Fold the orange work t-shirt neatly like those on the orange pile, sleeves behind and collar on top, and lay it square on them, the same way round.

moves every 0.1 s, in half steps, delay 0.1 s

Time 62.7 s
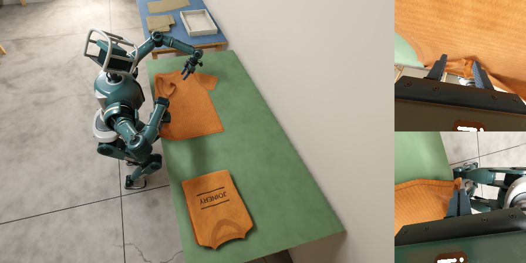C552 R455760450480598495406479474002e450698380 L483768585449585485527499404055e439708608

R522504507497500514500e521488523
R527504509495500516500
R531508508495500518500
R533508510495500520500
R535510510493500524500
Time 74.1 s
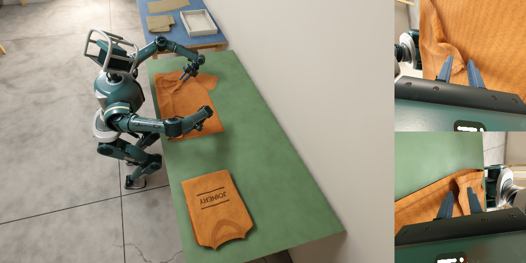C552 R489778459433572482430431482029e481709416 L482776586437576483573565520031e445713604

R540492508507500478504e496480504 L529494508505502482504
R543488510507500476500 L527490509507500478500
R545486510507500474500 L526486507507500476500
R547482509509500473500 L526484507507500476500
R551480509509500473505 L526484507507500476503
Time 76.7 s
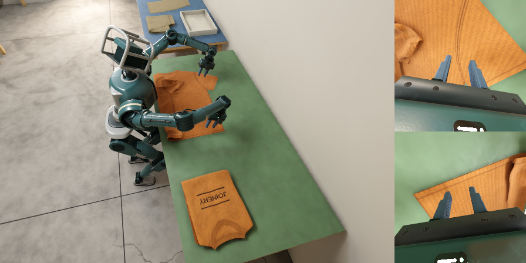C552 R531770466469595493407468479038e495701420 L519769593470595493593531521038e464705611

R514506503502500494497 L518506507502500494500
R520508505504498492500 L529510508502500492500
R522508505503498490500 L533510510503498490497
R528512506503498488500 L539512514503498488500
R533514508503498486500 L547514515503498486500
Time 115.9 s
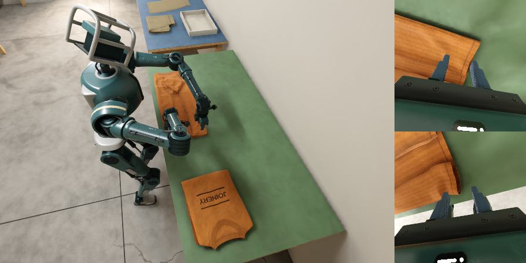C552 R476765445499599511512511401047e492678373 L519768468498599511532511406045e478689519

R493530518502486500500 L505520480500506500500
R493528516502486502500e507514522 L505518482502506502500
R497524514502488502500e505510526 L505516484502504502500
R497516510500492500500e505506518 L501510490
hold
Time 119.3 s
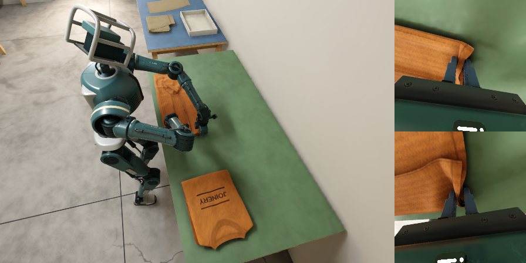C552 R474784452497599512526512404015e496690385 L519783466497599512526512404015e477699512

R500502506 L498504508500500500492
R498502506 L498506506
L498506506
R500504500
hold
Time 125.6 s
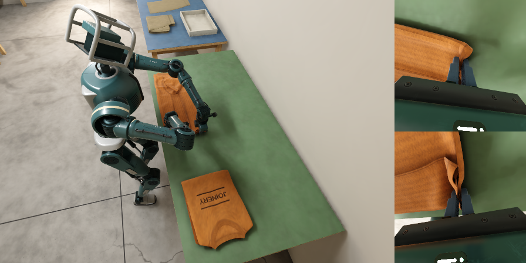C552 R474781454497599512526512404008e496689386 L519780468497599512526512404008e478696515

R498454504 L500454504e503464512
R498450506 L500448506
R497444510 L497444512
R495438514 L497438516
R495430520e497452512 L495430520
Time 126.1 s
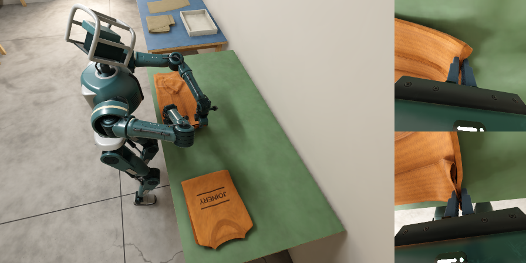C552 R473767455497599512526512404008e496680385 L518766469497599512526512404008e478687520

R493426524 L493426524
R490422531 L492422533e490448539
R488420537 L492420539
R486422545 L491422547
R485426551 L487424553
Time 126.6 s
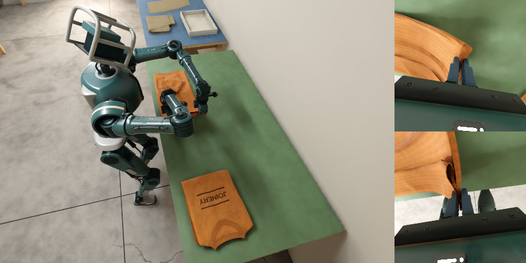C552 R471747463497599512526512404008e495668389 L516745477497599511526512404008e476675530

R483428557 L485426559502500500500
R483434559 L485434559
R483440559 L485442559e469464550
R483448559 L485446559
R483454559e485474555 L485454559
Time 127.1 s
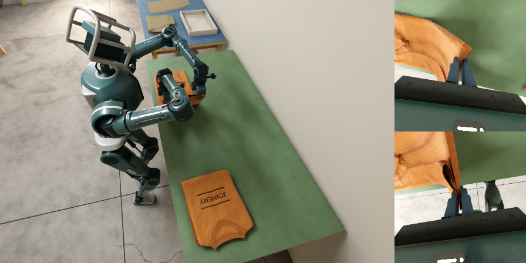C552 R467728478497599512526512404008e493659403 L512727492497599512526512404008e469664545

R485462555e483478553 L487462555
R485470549e485484547 L487468551
R486474545500500500500 L488472545
R488478541 L490478541
R490484537498500500500 L492484537498500500500
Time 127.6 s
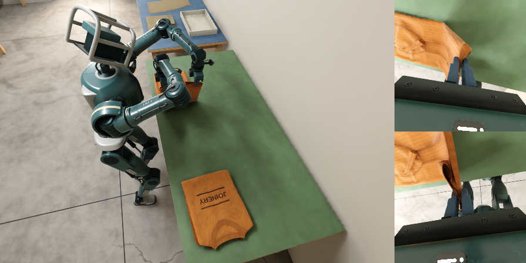C552 R463717493497599512526512404008e489653417 L508716507497599511526512404008e460660556

R492486533496500500500 L492486535
R492488529 L494488528498500500500
R495494516 L495492516
R498498504
hold
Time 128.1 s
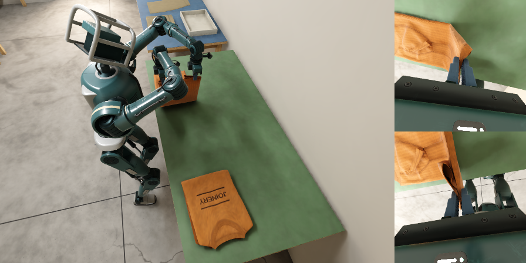C552 R461714501497599510526510404008e486652425 L506713515497599510526510404008e455660562

hold
hold
hold
hold
hold
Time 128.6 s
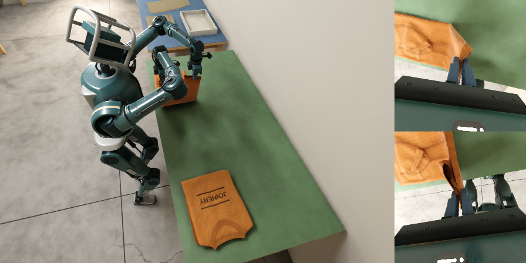C552 R461714501497599510526510404008e486652425 L506713515497599510526510404008e455660562

hold
hold
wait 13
B500501500
B499504500
B499509500
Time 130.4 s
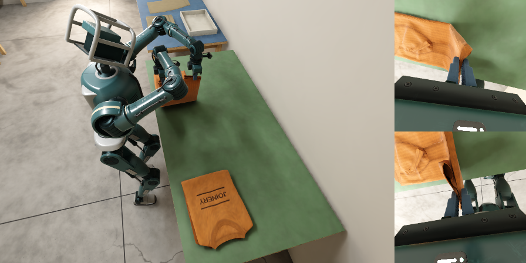C552 R461714501497599510526510404008e486652425 L506713515497599510526510404008e455660562

L500500502 B499515500
B498520500
B497524500
B497528500
B497531500
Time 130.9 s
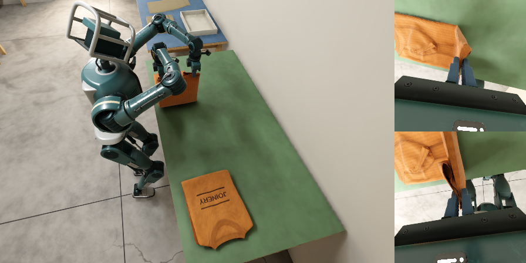C552 R459714509497599510526511404008e484652433 L504713523497599510526510404008e453660571

B497534501
B497535501
B497536500
B496536500
B496535500
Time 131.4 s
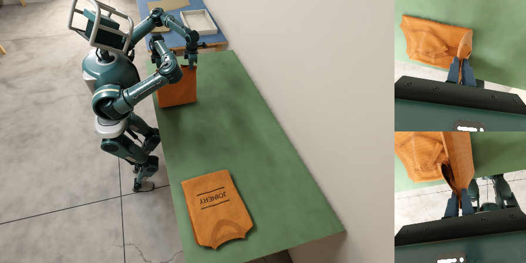C552 R454714527497599510526510404008e479652451 L499713541497599510526510404008e448660589

B496534500
B497531500
B498527500
B498523500
B498519500
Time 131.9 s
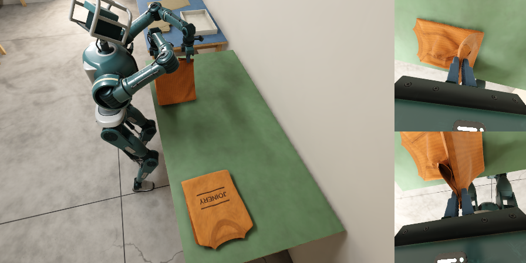C552 R449714545497599510526510404008e474652469 L494713559497599510526510404008e443660606

B498515500
B499509501
B500504500
hold
hold
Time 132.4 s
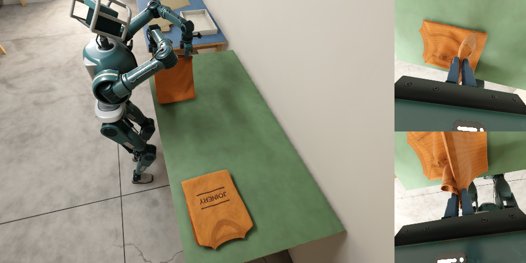C552 R447714551497599510527510404008e472652475 L492713565497599510526510404008e441660613

hold
hold
hold
L500500498
R502500496 L502500496 B500501500
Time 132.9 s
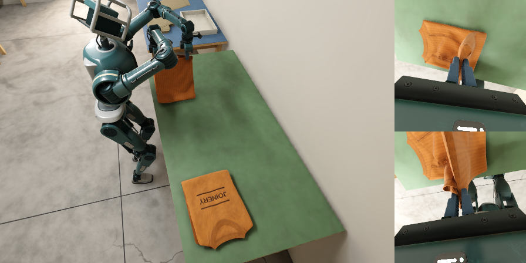C552 R447714551497599510527510404008e472652475 L492713565497599510526510404008e442660612

R502500494 L502500494 B500503501
R504500492 L504500492 B500504501
R504500492 L503500490 B499505501
R503500488 L505500486 B499506501
R503500484500502500500 L505500484500502500500 B499507502
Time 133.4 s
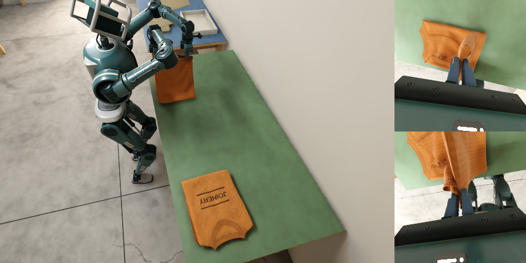C552 R448714551497599510527510404008e473652475 L492713565497599510526510404008e442660613

R505500482 L505500482 B499507503
R507500480 L507500480 B499509503
R507500478 L507500476 B499510503
R509500477 L509500475 B499511503
R509500475500502500500 L509500473500502500500 B499511503
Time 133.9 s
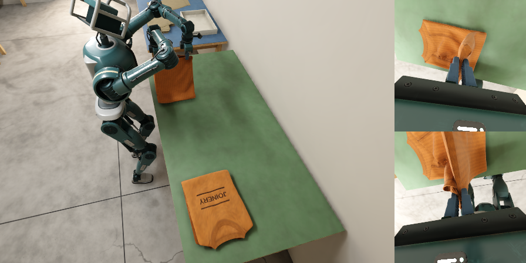C552 R447714551497599510527511404008e473652475 L492713565497599510526511404008e443660614

R509500473 L508500469 B499512503
R510500471 L510500469 B499513503
R510500469498502500500 L510500467498502498500 B499514504
R510498469 L510500465 B498515504
R510498467 L512500465500502500500e516494469 B498516504
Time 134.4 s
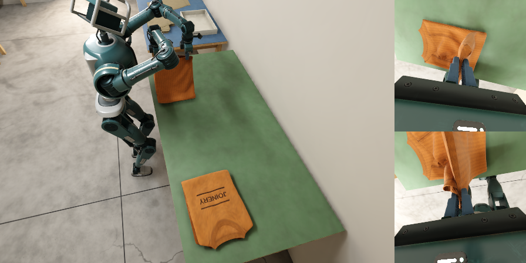C552 R447714551497599510526510404008e474653475 L492713565497599510526510404008e444660615

R510500465500502500500 L510500463e518494465 B498516504
R512500465 L512500461500502500500e516494465 B499516505
R512500465500502500500 L512500461e516500467 B499516505
R512500465 L512500461500502500500e516502467 B498516505
R512500463500502500500 L512500461500502500500e516502465 B498517504
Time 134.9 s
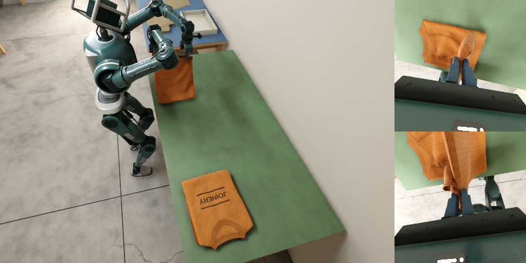C552 R447714551497599510527510404008e473653475 L492713565497599510526510404008e445659615

R512500461 L512500459 B498517504
R512500463500502500500 L512500461500502500500 B498517505
R512500465e496496460 L514500461 B498517505
R512498463498502500500e496498460 L512500461500502498500 B499517505
R512498465e498504462 L512500461 B499516504
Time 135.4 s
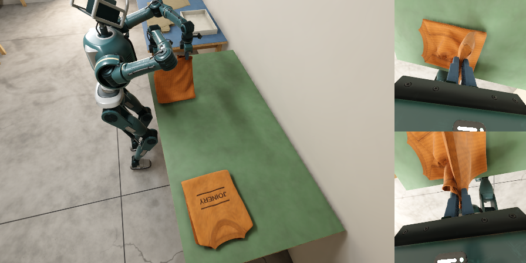C552 R447714551497599510527511404008e471654474 L492713565497599510526511404008e445659615

R512500463500502500500e496506462 L514500461500502500500 B498516504
R512500465 L512500461 B498516504
R510500467500502500500 L510500463500502500500 B498516505
R510500469 L510500465 B499515505
R512500467500502500500 L510500465498502500500 B499514504
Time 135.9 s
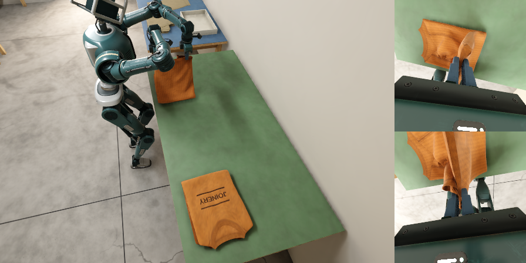C552 R447714551497599510527511404008e468655474 L492713565497599510526511404008e443660614

R510500469 L510500467 B499514503
R508500471 L510500469500502500500 B498513503
R509500473498502500500 L508500471 B498512504
R509500475 L509500473 B499512504
R509500477500502500500 L509500475 B499511503
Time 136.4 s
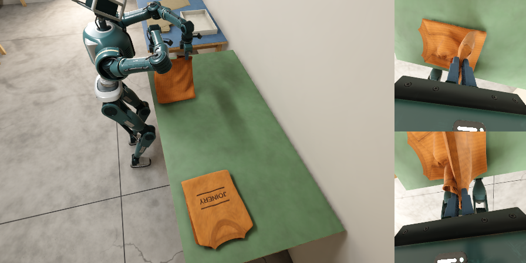C552 R447714551497599510527510404008e465658473 L492713565497599510526510404008e442662613

R507500480 L509500477500502498500 B499510502
R505500480 L505500480 B499508502
R505500482e491498480 L505500482 B499508502
R505500486 L505502484 B499507502
R505500490 L505500488 B500506502
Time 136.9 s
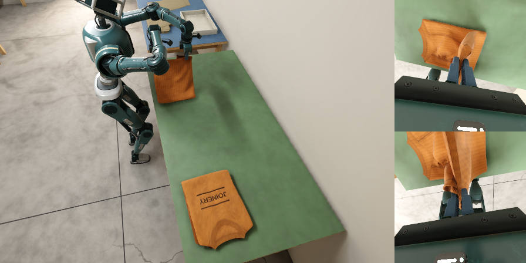C552 R447714551497599510527510404008e462659472 L492713565497599510526510404008e440663611

R504500492500502500500 L503500490 B500504501
R504500492 L504500492 B500503501
L502500494500502502500 B500502501
R500498498
L500500500500500500500
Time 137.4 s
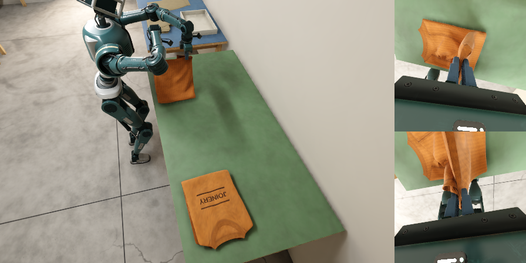C552 R447714551497599510527510404008e461659472 L492713565497599510526510404008e439664610

hold
hold
L500500500
hold
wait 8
R497504510496500498500 L499504510496500498500
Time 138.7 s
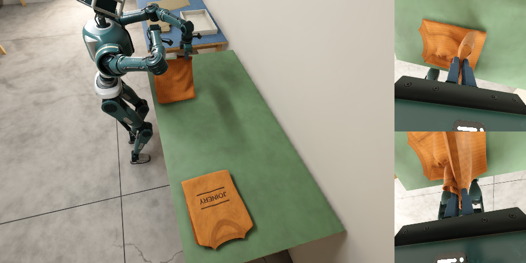C552 R447714551497599510527510404008e461659472 L492713565497599510526510404008e439664610

R495510518492500496500 L495508520492500498500
R493512526490500497500 L493510526488500497500
R492514529488500497500 L491512527488500497500
R492518531486500497500 L492516531486500497500
R490522535486502497500 L492520535484500497500
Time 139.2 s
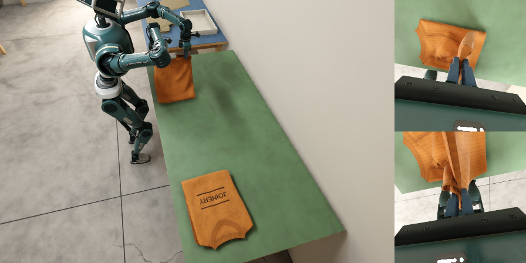C552 R446717557500600501527501404008e464657483 L490715571500600501526501403008e439665622

R488526539484502495500 L490524541482500495500
R488530543480500493500 L488526543480500495500
R487534547480500493500 L487532547478500495500e475526588
R485540549480500493500 L487538549478500493500e469526586
R485546553480500493500 L485546553480500493500
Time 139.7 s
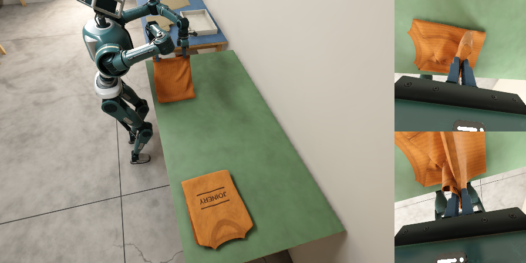C552 R443725569505598483526482405008e467655507 L487723583504598483526482405007e435670644

R485552555480500495500e484518609 L485550555480500495500
R483560557480500495500 L485558557480500495500
R483564555482500495500 L485564555480500495500
R485568551482500495500 L487568549480500495500
R488568545482500495500 L488568545482500495500
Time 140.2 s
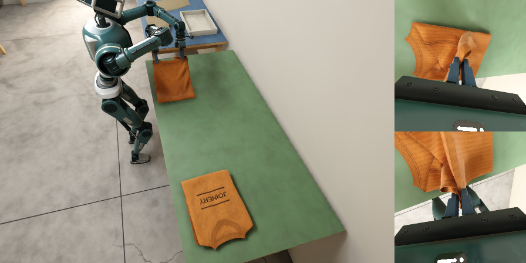C552 R438741584509593464524463410008e462662537 L483739598510593464524463410007e424682665

R490566539484500495500 L490566539484500497500
R490564533486500495500 L490564533484500497500
R491560527488500495500e473564546 L493560526484500495500
R493556522490498497500e480582531 L495556520488500497500e477532513
R495552516492498496500e487590517 L497552516492498498500e492512504
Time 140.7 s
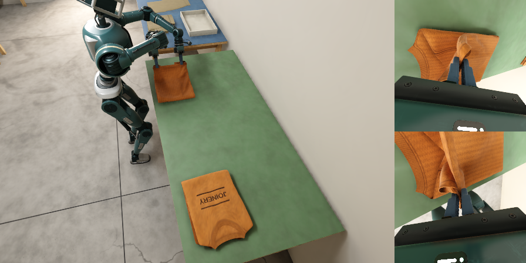C552 R436758593513586450522448417008e453678556 L481757607513586450522448417007e413696674

R497546512496500498500e490588505 L497546512494498498500e490524503
R499540510e492578498 L496540508496500498500
R500536508498500498500e490572493 L496538506
R500532504498500498500e486560499 L500530504498500498500
R498530504e486550497 L498528502
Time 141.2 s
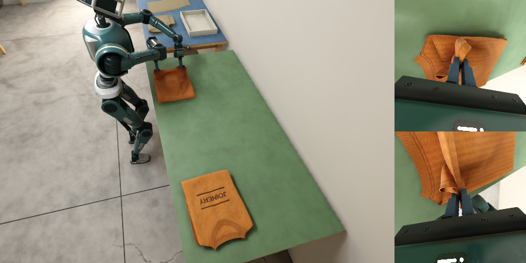C552 R435770595514583446522444420008e450700557 L480768610514583447522445419007e410702675

Re492528498 L500516502
R500504500500500500500
L500500500
hold
hold
hold
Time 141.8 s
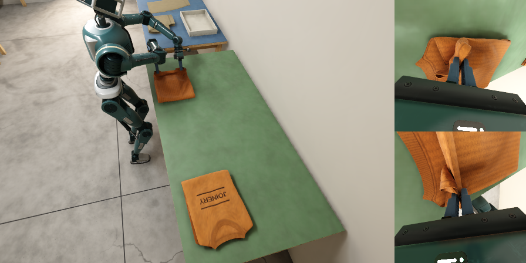C552 R435773596515583446522444420008e448707557 L480771610515583446522444420007e410705674

hold
R498506506502500500500 L498506506502500502500
R497512510504500502500e494516498 L497512512504500502500
R497514510506500502500e496518496 L497514512504500502500
R499514510506500502500e496514498 L497514512504500502500
R497510510506500502500 L498510508506500502500
R496506506504500502500 L498508508506500502500
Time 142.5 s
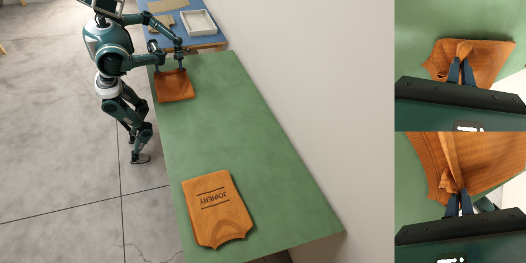C552 R435776598514585449522447418008e447710556 L479774613514585449523447418007e409705674

R500504502
R500502502502500500500
hold
hold
L500500500502500500500
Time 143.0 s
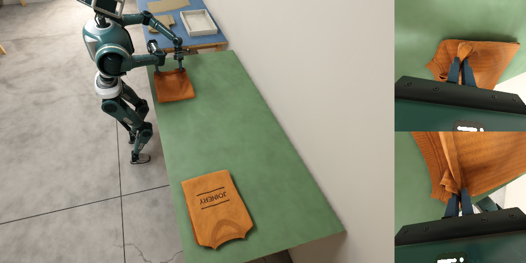C552 R434777599513586451522450417008e447710556 L479775614513586451523450417007e410704674

R500502502502500502510 L498502502504500500510
R500502502504500502500 L498502502
R500502502504500502518 L500502504504500502519
R500500502504500500500 L500500504504500502500
R498500504506500500500 L500500504506500502500
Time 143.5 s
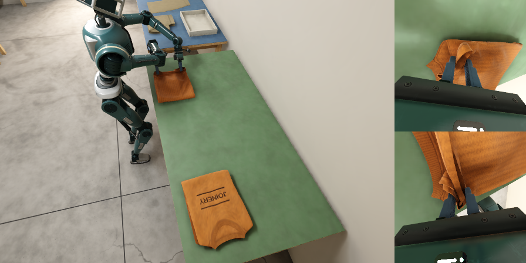C552 R434777599512588453523452415026e448710556 L479775614513588454523452415025e410704674

R496500508508500502500 L496500506508500502500
R497500512512500503500 L497500510512500503500
R497500518514500505500 L495502518514500503500
R495500522514500505503 L495502522514500503504
R493500522514500503500 L493500524514500503500
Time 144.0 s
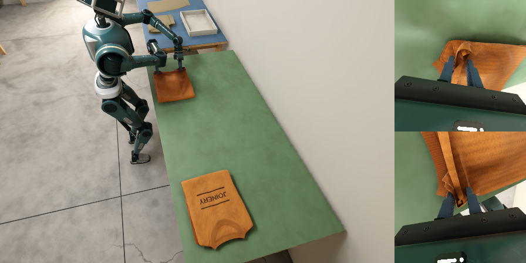C552 R434777602510592462524460411026e449710554 L478776617511592462524460411026e412702674

R491500525514500503500 L493500524514500505500
R493500524514500505500 L493500522514502505500
R493498522514500505500 L495498522514500503500
R495496520514500503500 L493496520514500503500
R493494520516500503503 L495494520516500505503
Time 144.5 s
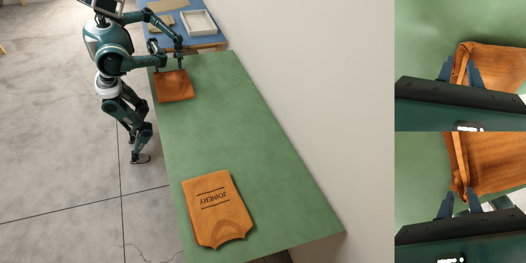C552 R432777609507596474525473407029e450710553 L476775623507596474525473407030e412698674

R493490520516500505500 L495490520516500505500
R495488520516500505500 L495488520516500505500
R495486520516500505500 L493486522516500505500
R493486520514498505500 L495486520516500503500
R497490512 L497490512e506484498
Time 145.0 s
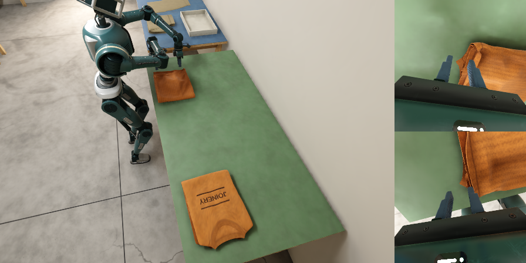C552 R430774614503599489526489404032e452710550 L475773629503599489526489404033e414694673

R500496504504500500500
R500500500 L500500502
hold
hold
hold
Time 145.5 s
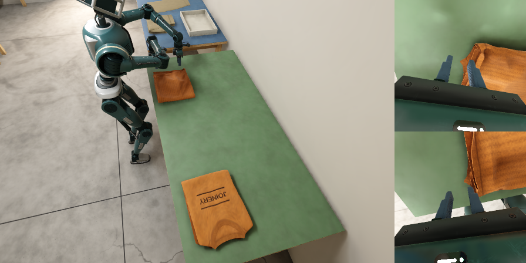C552 R430773616502600494526493404032e453710549 L474771631502600493526493404033e415692673

hold
R500498500 L500498500
R500488500e498492500 L500488500e502486498
R500470500e498476500 L500470500e502470498
R500456500e498460502 L500456498e502458498
R500450500e500452502 L500450500e500454500
R500448500e502450502 L500446500e500452500
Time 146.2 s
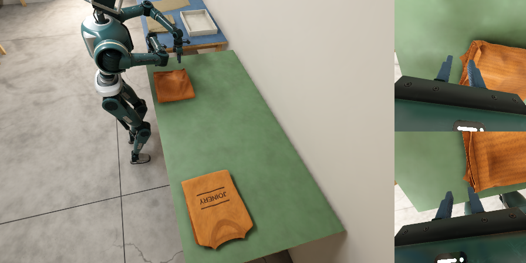C552 R430766616502600494526493404032e453705549 L474764630502600493526493404033e415686673

R500452500e500454502 L500452500e500454500
R500462500e498460500 L500464500e502460498
R500476500e496470500 L500478500e504470496
Re498486500 L500492500
hold
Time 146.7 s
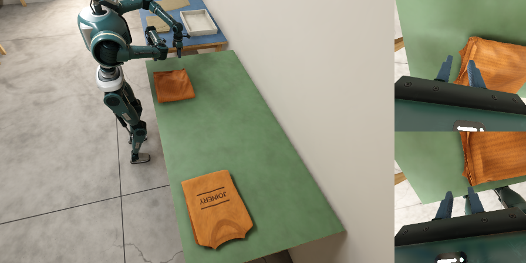C552 R430755616502600494526493404032e453693549 L474754631502600493526493404033e415675673

hold
hold
hold
B500499499
B501494497
B503487493
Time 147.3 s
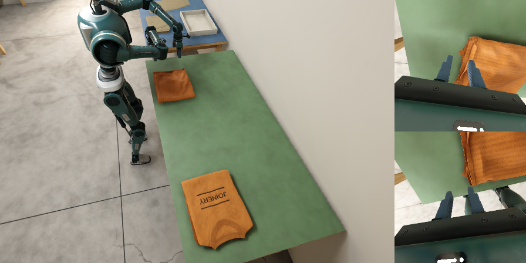C552 R430756616502600493526493404032e453693549 L475754630502600493526493404033e415675673

B505479489
B507473485
B507469483
B507468483
B507469483
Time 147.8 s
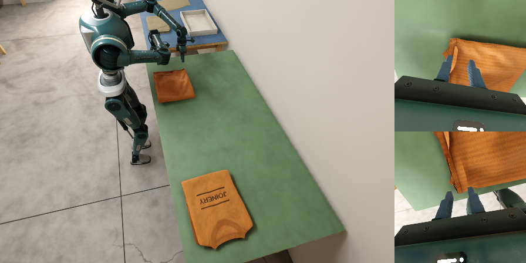C552 R438756602502600493522493403032e458693535 L484754615502600493522493403033e426675660

B507473484
B505477487
B504483491
B502492495
L498500502500500500500
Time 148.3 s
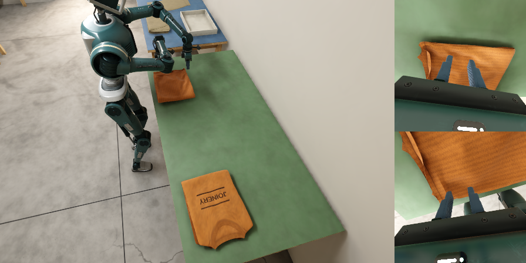C552 R447756586501600494517493402032e464693517 L493754596501600493517493402033e438675644

R498500504498500500500 B500500500
B500499500
R502500498 B501497499
R502500498 B501496498
B501495497
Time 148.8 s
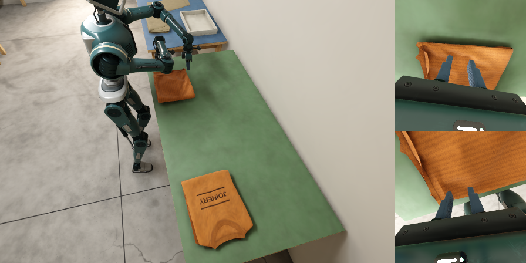C552 R448755585501600493516493402032e464693516 L494754595501600493516493402033e439675643

B501494497
B502494497
B502493496
B502493496
B502492496
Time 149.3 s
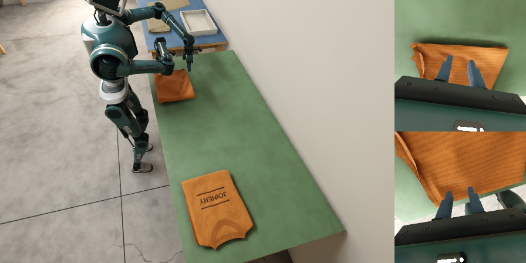C552 R450756581501600493515493401032e465693512 L496754590501600493515493401033e441675639

B502491495
B502491495
B502491495
B502490494
B502490494
